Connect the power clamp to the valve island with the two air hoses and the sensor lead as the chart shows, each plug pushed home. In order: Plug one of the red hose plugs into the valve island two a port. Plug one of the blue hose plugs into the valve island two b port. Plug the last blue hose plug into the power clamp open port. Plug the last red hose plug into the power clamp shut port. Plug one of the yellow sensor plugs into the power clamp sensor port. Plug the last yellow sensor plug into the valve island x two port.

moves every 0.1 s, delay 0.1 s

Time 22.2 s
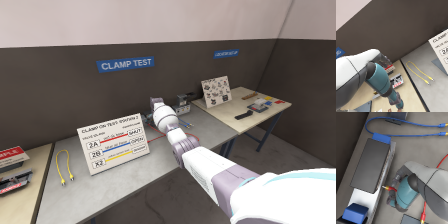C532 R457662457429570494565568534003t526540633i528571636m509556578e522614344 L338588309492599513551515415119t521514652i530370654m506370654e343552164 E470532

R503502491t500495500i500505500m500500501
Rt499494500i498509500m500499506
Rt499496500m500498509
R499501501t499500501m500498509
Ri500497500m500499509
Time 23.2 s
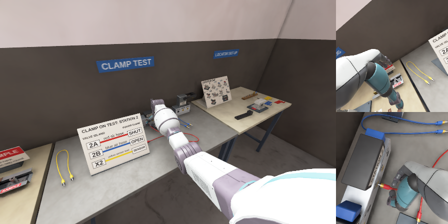C532 R459663454429570494565568534003t524541634i527574635m509554593e524618341 L338588309492599513551515415119t521514652i530370654m506370654e343552165 E470532

Rt500503500i501495500
Rt500504500i501495500
Rt500505500i501495500
Rt500505499i500499499
Rt500504498i500496498
Rt500509495i501491495m500500496
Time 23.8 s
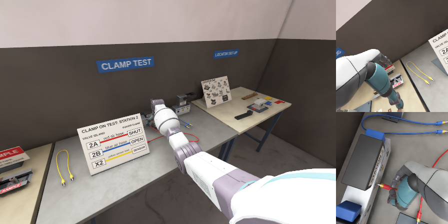C532 R459663454429570494565568534000t524544634i528568636m509554593e524618341 L338588309492599513551515415119t521514652i530370654m506370654e343552165 E470532

Rt501510495i502490495
R499499503m500500496
R497498506i502491495m500500496
R496498508t501511494i502490494m500500496
R495498509t501513493i502488493m500500496
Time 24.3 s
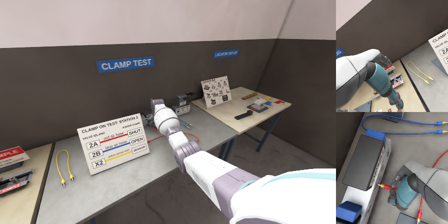C532 R458663455429570494565568533000t524545634i528567636m509554587e524617342 L338588309492599513551515415119t521514652i530370654m506370654e343552165 E470532

R494499510t503515493i503486492m500500496
R493499511t504516492i503484491m500500496
R493499512t505518490i504483489m500500496
R493499511t505519490i504482488m500501497
Rm500501498
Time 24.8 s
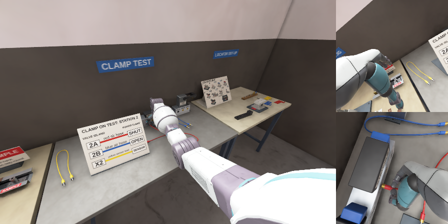C532 R457663458429570494565568533000t521546633i528566635m509554580e521613344 L338588309492599513551515415119t521514652i530370654m506370654e343552165 E470532

hold
hold
hold
R495499507
R495499509
hold
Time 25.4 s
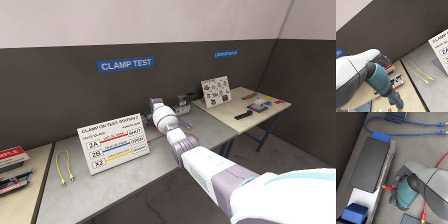C532 R456663458429570494565568533000t520546632i528567635m509555579e521612345 L338588309492599513551516415119t521514652i530370654m506370654e343552165 E470532

R495499508
hold
hold
R498500504t507516492i504484490m500500501
R501500500t505506496i501496495m500499506
R501499499t504494501i499509499m500500507
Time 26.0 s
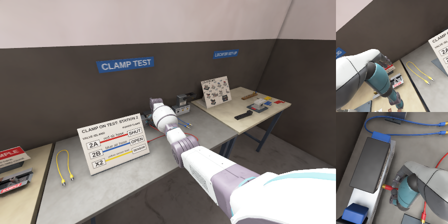C532 R456663458429570495565568533000t520546632i528566635m509555579e521612345 L338588309492599513551516415119t521514652i530370654m506370654e343552165 E470532

R502497499t503489502i498514500m500500507
R507490497t504489502i498514501
R511483494t502494500i499507501m500500506
R516477491i500501500m500500505
R517474490t500501500
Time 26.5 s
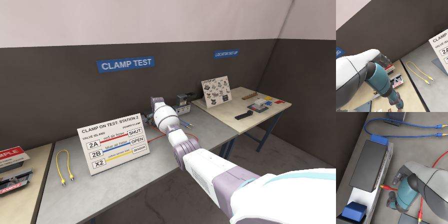C532 R459660456429570494565568533013t524535634i526582635m509555589e524615343 L338588309492599513551515415119t521514652i530370654m506370654e343552165 E470532

R512482492i500499500
hold
hold
hold
hold
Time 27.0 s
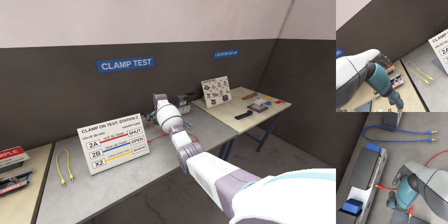C532 R464653453429570494565568534011t524536634i526581635m509555593e527619341 L338588309492599513551515415119t521514652i530370654m506370654e343552165 E470532

Li499500500m500508500
Li496500500m500532494
Li493500499m501561471
Li493500499m502561446
Lm502536454
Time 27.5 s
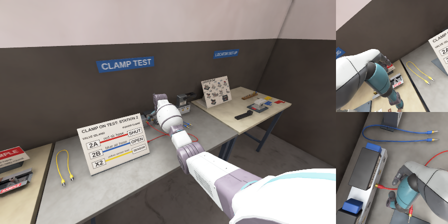C532 R464653453429570494565568533011t525536634i526581635m509555593e527619342 L338588309492599513551515415103t521514652i526371653m506409645e343552165 E470532

hold
Lm501503491
Lm501501493
hold
hold
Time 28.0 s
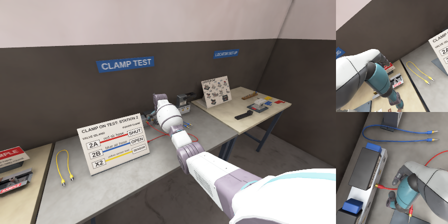C532 R464653453429570494565568533011t525536634i526581635m509555593e527619342 L338588309492599513551515415085t521514652i521371653m509446595e343552165 E470532

hold
R500487503501497498500 L500494500t500498501i500509502
R500474507502493496500 L500489500500501500500t500494501i500513502
R499468514503486492500 L500487500500503499500t500491501i500514501
R501475517504479489500 L500492500500505498500t500489501i500511500
R506477513506475487500 L499497501500507497500t500489501i500510500
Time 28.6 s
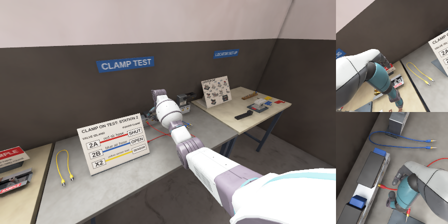C532 R464645456434575489565564542011t524536634i526581635m509555593e526612346 L338585309493599513549515414074t522509653i521384655m509446593e343551165 E470532

R513475505508474486500e515485512 L499500501500509497500i500510498
R519473496510474487500e525499505 L499502500501510496500t500496499i501510492
R523470491510475488500e531507501 L500502499501511496500t500494499i502509486
R527470486511475489500e537511498 L500503499501512496500t500491500i503508484
R529472483511475490500 L499505500500512496500t500492497i502508489
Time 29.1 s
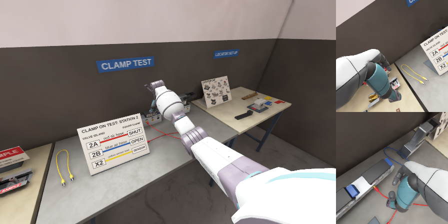C532 R472632457462590478551540576011t524536634i526581635m509555593e535605352 L338585309500599514536513407051t522495654i523403646m509446593e344551163 E470532

R529470482512475491500 L499505501500512495500t500491491i501509495
R530470481512475492500 L499505501499512495500t502489483i501510499
R532471478513475493500 L499506500499512495500t502489483i501505500
R532470477513476495500 L500505500499511496500t501490489i500505500
R533471475514476496500 L500505500499511496500t500491496i500503500
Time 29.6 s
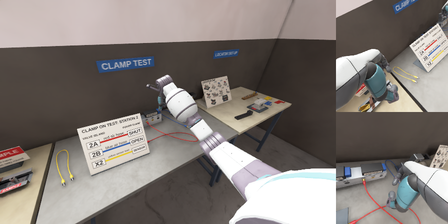C532 R488618447487598489516513598011t524536634i526581635m509555593e559612349 L338587309511599512515510402026t524478637i526416635m509446593e343552164 E470532

R534472474514476497500 L500505501499512496500t500492499
R536473471514476499500 L499505501498511496500t500494500
R537474468514477500500 L499505501498509497500t500497500
R537477463513479502500 L500504501498508497500t500498500
R536480461512480503500 L501503500499507497500t500501500i500501500
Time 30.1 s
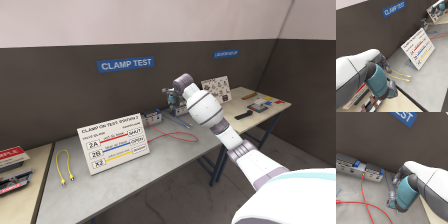C532 R506604434493599512474487596011t524536634i526581635m509555593e590615339 L339590309519598507497508400013t524466634i526419635m509446593e342554169 E470532

R531484465510483503500 L500503500499507498500t501498499i501504499m500500498
R524488472508487503500 L500504500499507498500t500498500i500500501m499500500
R513494484 L499503501t500497499i500502499m500500499
R505498495 Lt500499500i499498500m500500501
R501500501499500501500
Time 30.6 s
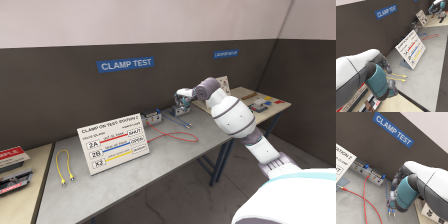C532 R519596419486595527451470582011t524536634i526581635m509555593e614615324 L339592309523597503485507401010t524464633i526421635m508446592e341556173 E470532

R500500502 Li500498501
hold
hold
hold
R501500500
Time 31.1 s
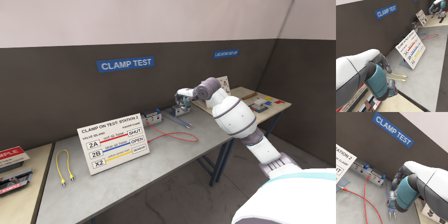C532 R519596419485595526452470582011t524536634i526581635m509555593e614615323 L339592309523597503486507401011t524464633i526419635m509446593e342556173 E470532

R501501500
hold
hold
hold
hold
B500498500
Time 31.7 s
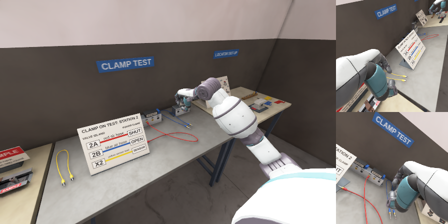C532 R520597419485595526452470582011t524536634i526581635m509555593e614615323 L339592309523597503486507401011t524464633i526419635m509446593e342556173 E470532

B501495500
B501492500
B502490500
B502488500
B502486500
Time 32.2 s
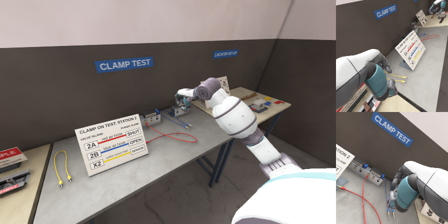C532 R520597419485595526452470582011t524536634i526581635m509555593e614615323 L339592309523597503486507401011t524464633i526419635m509446593e341556172 E470532

B502483500
B503481500
R501500500 B503478501
B503476501
B504474500
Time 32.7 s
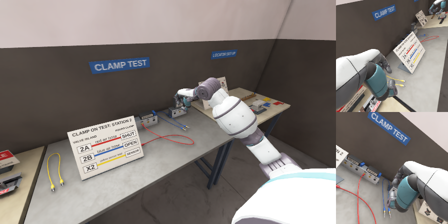C532 R520596419485595526452470582011t524536634i526581635m509555593e614615322 L339592309523597503486507401011t524464633i526419635m509446593e341556172 E470532

B504472500
B504470500
B505469501
B505467500
B505465500
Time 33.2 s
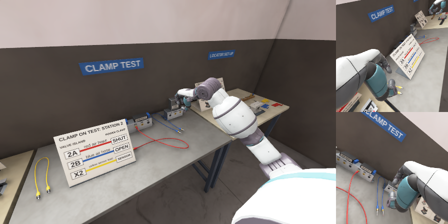C532 R520596419485595526452470582011t524536634i526581635m509555593e613615322 L339592309523597503486507401011t524464633i526419635m509446593e340556172 E470532

B505464500
B506463501
B506461501
B506460500
B506460500
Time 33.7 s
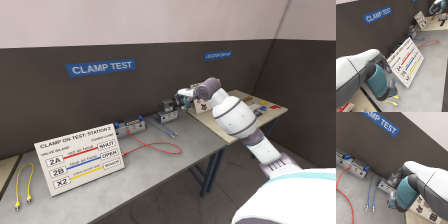C532 R520596419485595526452470582011t524536634i526581635m509555593e613615322 L339592309523597503486507401011t524464633i526419635m509446593e340556172 E470532

B506459500
B506458501
B506457501
B506457500
B506457500
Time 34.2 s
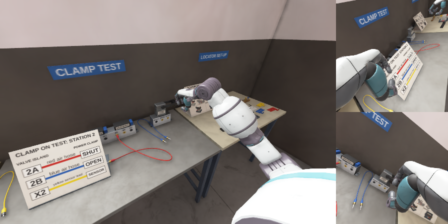C532 R520596419485595526452470582011t524536634i526581635m509555593e613615322 L339592309523597503486507401011t524464633i526419635m509446593e340556171 E470532

B506457500
B507457501
B507458501
B506458501
B506459500
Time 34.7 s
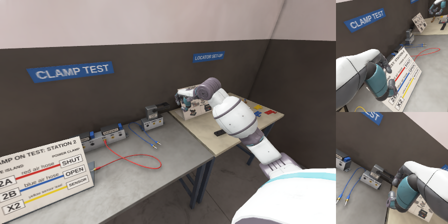C532 R520597419485595526452470582011t524536634i526581635m509555593e613615321 L339592309523597503486507401011t524464633i526419635m509446593e340556171 E470532

B506459500
B506460500
B505461500
B505462500
B505464501
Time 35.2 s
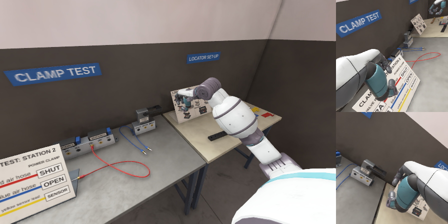C532 R520597419485595526452470582011t524536634i526581635m509555593e613615322 L339592309523597503486507401011t524464633i526419635m509446593e340556171 E470532

B505465501
B505467500
B505468500
B505470500
B504472501
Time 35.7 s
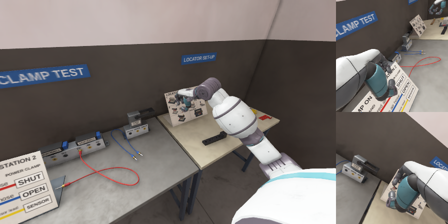C532 R520597419485595526452470582011t524536634i526581635m509555593e613615322 L339592309523597503486507401011t524464633i526419635m509446593e340556172 E470532

B504474500
B503476500
B503478500
B503480500
B503483500
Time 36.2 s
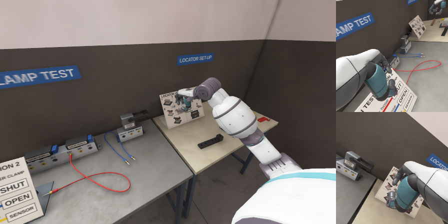C532 R519597419485595526452470582011t524536634i526581635m509555593e614615322 L339592309523597503486507401011t524464633i526419635m509446593e341556172 E470532

B502485500
B502488501
B502490500
B501492500
B500495500
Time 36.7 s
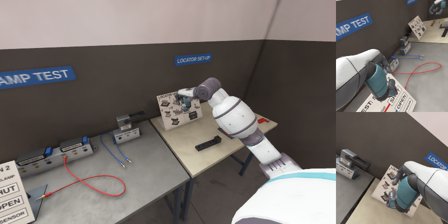C532 R520597419485595526452470582011t524536634i526581635m509555593e614615323 L339592309523597503486507401011t524464633i526419635m509446593e341556172 E470532

hold
hold
hold
hold
hold
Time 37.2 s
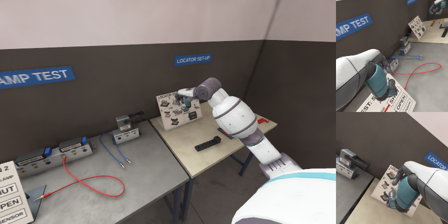C532 R520596419485595526452470582011t524536634i526581635m509555593e615615323 L339592309523597503486507401011t524464633i526419635m509446593e342556173 E470532

hold
hold
hold
hold
E504501
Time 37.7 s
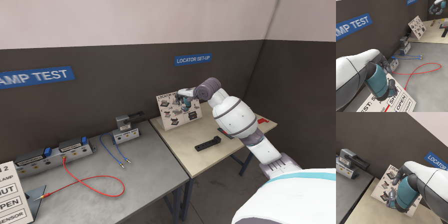C532 R520597419485595526452470582011t524536634i526581635m509555593e614615323 L339592309523597503486507401011t524464633i526419635m509446593e342556173 E470532

E521506
E551515
E586525
E617534
E637539
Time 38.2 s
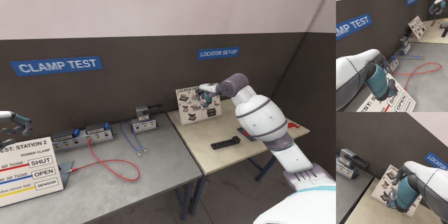C536 R560595411491595528470470591011t524536634i526581635m509555593e632614297 L360590343523597498465507407011t524464633i526419635m509446593e333554209 E482536

E643541
E634538
E610531
E575521
hold
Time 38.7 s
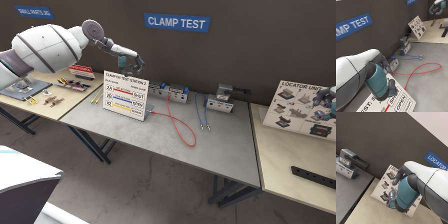C547 R661591337510595528534470589011t524536634i526581635m509555593e646610202 L462586408517597484414507449011t524464633i526419635m509446593e358550320 E521547

hold
hold
hold
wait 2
L502501499
L512508496499502500500
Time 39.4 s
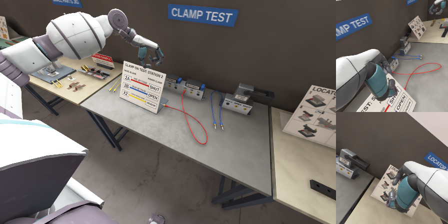C548 R671591321513595527542470586011t524536634i526581635m509555593e643609189 L480586411516597482410507457011t524464633i526419635m509446593e367550333 E526549

L525516492499504500500
L537525488498506500500
L545528486498507500500
L549532484498508500500e528515520
L550532483498508500500e530515520
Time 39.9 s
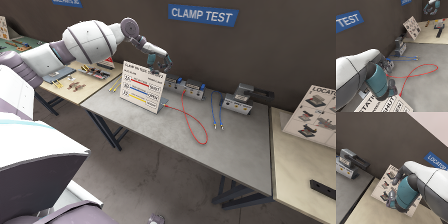C548 R671591321513595527542470586011t524536634i526581635m509555593e643609189 L493595407514597479407506464011t524464633i526419635m509446593e374555339 E526549

L549532482498507500500e532516520
L549532483498507500500e535519519
L549532484498508500500e537519518
L550532484498508500500e540519517
L550533483498508501500e541520516
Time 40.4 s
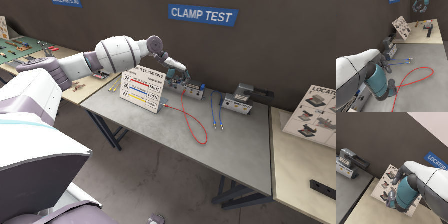C548 R671590321513595527542470586011t524536634i526581635m509555593e643609189 L519611398510596473403504477011t524464633i526419635m509446593e392564350 E526549

L550532483498507500500e543520515
L549532483498507500500e544520513
L549533483498508500500e546520511
L549533483499508501500e549520509
L549533483499507501500e550520506
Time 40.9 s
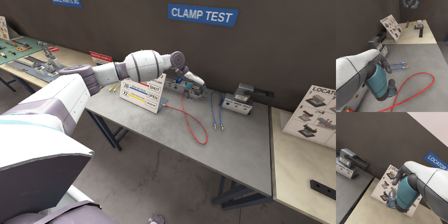C548 R671590321513595527542470586011t524536634i526581635m509555593e643609189 L544627390505594467400502491011t524464633i526419635m509446593e414574357 E526549

L549532483499507501500e551519504
L549533483498507500500e553519502
L547536484498507500500e553519499
L543536486499506501500
L532534489500505501500
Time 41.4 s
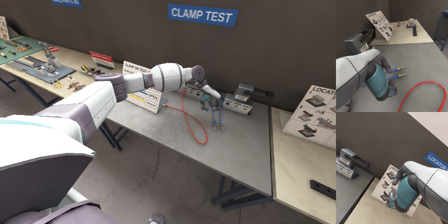C548 R671591321513595527542470586011t524536634i526581635m509555593e643609189 L569645381499593463400501505011t524464633i526419635m509446593e442584359 E526549

L519531493
L507519498
L501507500501500499500
hold
L500500499500500500500
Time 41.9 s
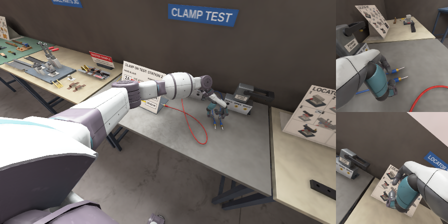C548 R671591321513595527542470586011t524536634i526581635m509555593e643609189 L578657378496593463400500509011t524464633i526419635m509446593e454590357 E526549

L500501499t500502500i499499500
L500507495500502500500t500505500i499496500
L499514490500503500500
L499518486500504500500
L499517487500504500500
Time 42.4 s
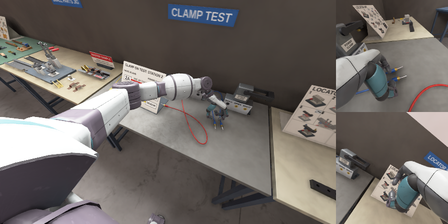C548 R671591321513595527542470586011t524536634i526581635m509555593e643610189 L578660376496593463401500512016t524468633i525416635m509446593e454592356 E526549

L498513491e500504498
L495511496e497502499
L494509500e495502499
L493509500
L494511500
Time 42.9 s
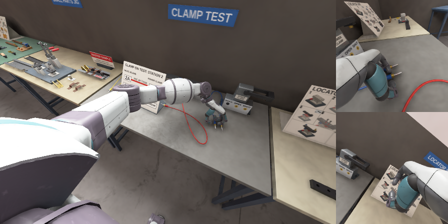C548 R671590321513595527542470586011t524536634i526581635m509555593e643609189 L577666373495593463401501515017t524468633i525415635m509446593e454594355 E526549

L496511500
L497511500
hold
hold
hold
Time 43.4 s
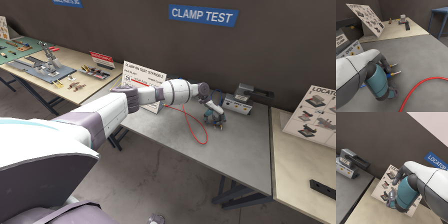C548 R671591321513595527542470586011t524536634i526581635m509555593e643610189 L576666373497593463401503515017t524468633i526416634m509446593e452595355 E526549

hold
Li499498502
L499508500
L500503500
L500498500
L500498500i499499502
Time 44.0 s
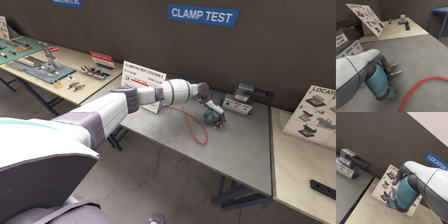C548 R671591321513595527542470586011t524536634i526581635m509555593e643610189 L575666373497593463401503515017t524468633i525415635m509446593e452595354 E526549

Li499499501
L498503500
L496506500i500501499
L495508500
L496508501i500501499
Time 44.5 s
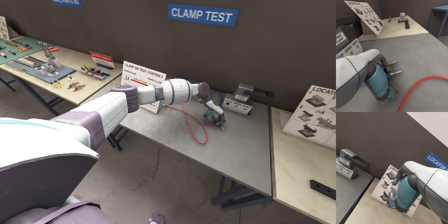C548 R671590321513595527542470586011t524536634i526581635m509555593e643609189 L574667373495593463401500515018t524468633i525415636m509446593e452595355 E526549

hold
hold
L499503500
hold
Lt500499500i500501500
Lt500496500i501505500
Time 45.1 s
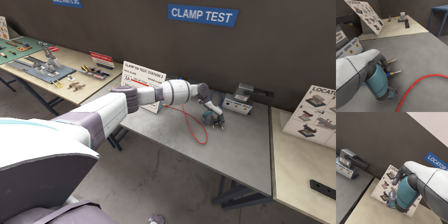C548 R671591321513595527542470586011t524536634i526581635m509555593e643609189 L573668373495593463401500515017t524468633i525416635m509446593e451595354 E526549

hold
Lt500496501i501504501
Li500504501
Li500505500
Lt499498500i500505500
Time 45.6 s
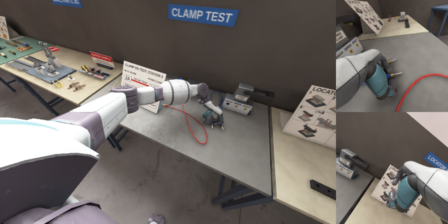C548 R671591321513595527542470586011t524536634i526581635m509555593e643609189 L573668373494593463401500515010t525464633i527422635m509446593e451595354 E526549

Lt499497500i500505500
Li500505500
L500502500t499497500i500505500
L500500500t499500501i500501500
L500498500t500495498i501506497m500500498
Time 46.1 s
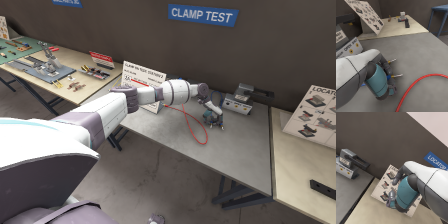C548 R671591321513595527542470586011t524536634i526581635m509555593e643609189 L573668373494593463401500515003t525461633i527429636m509446593e451595354 E526549

L500494500t501488495i502512493m500501496
L500488500t502485493i503514492
L500482500t502489495i502509494m500500496
L501478499t501491497i501508497m500500496e496488506
L500478499m500500496e496487506
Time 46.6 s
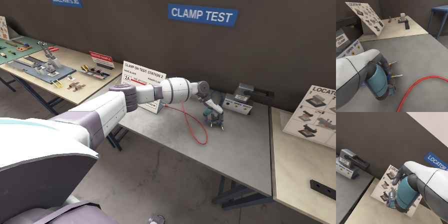C548 R671590321513595527542470586011t524536634i526581635m509555593e643609189 L573663373494593464401500515000t524459632i528431634m509446588e450594355 E526549

L500485500m500500496
Lm500500496
hold
L500501500m500499497
hold
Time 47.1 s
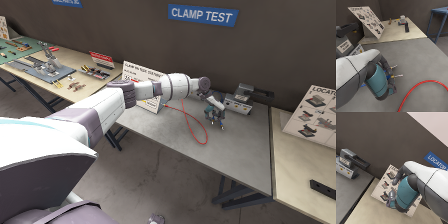C548 R671591321513595527542470586011t524536634i526581635m509555593e643610189 L573657373494593463401500515001t524459633i527430636m509446582e449590357 E526549

hold
L501493509500493500500m500499498
L501485519500486500500
L501476529501479501500t502490496i502509495
L500474532501476501500t502488495i502511494
